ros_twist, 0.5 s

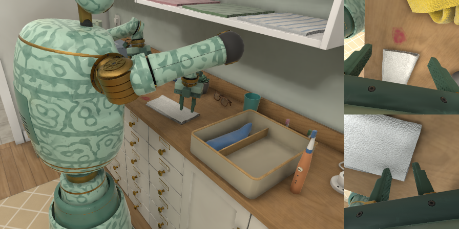R 456 -80 61, 3 7 -100, 58 -81 -4, 38. L 422 241 131, 0 -25 -97, 100 8 -2, 100. Base. Camera -200 -855 600, 52 70 -49, 81 -58 3

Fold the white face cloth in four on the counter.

right_twist: {linear: {x: 0.013, y: 0.002, z: -0.003}, angular: {x: 0.08, y: 0.10, z: -0.51}}
right_gripper: {position: 0.035}
left_twist: {linear: {x: 0.000, y: 0.000, z: 0.000}, angular: {x: 0.00, y: 0.00, z: 0.00}}
left_gripper: {position: 0.100}
cmd_vel: {linear: {x: 0.000, y: 0.000}, angular: {z: 0.000}}
